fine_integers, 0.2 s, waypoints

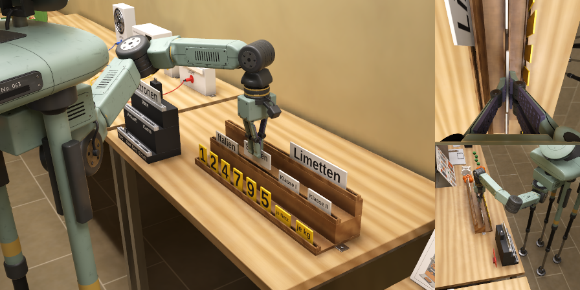R 592 -270 924, 0 0 -100, -92 40 0, 3. Base. Camera -468 -918 1523, 73 53 -43, 57 -82 -4
59201,-27028,92421,-17224,26247,38,287,0,0,0

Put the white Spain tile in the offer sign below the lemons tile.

57980,-25654,95423,-17223,26239,34,1,-16,-3,0
